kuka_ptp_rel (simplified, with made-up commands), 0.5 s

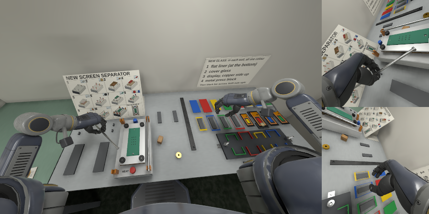R joints 95 79 -83 102 107 -73 -46, 392 -357 172, 0 0 -100, 64 77 0, 28, tips 15 25 124, 24 68 125, 6 68 125, -10 41 66, -22 39 59. L joints 92 54 -80 118 78 -80 -28, 377 267 129, 1 0 -100, -69 72 0, 2, tips 15 -38 124, 23 -55 126, 6 -55 125, -10 -43 55, -22 -42 51. Torso joints 568. Base. Head -6 52. Camera 107 -8 623, 62 -6 -78, -10 -99 0

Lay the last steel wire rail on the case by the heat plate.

R: PTP_REL {A1 -0.02, A2 0.15, A3 0.16, A4 0.01, A5 0.15, A6 -0.10, A7 0.08}
R: GRIP(27.9)
L: PTP_REL {A1 -4.87, A2 2.45, A3 0.11, A4 0.96, A5 9.49, A6 -4.17, A7 -11.25}
L: GRIP(0.0)
SET_torso({t1 -1.3})
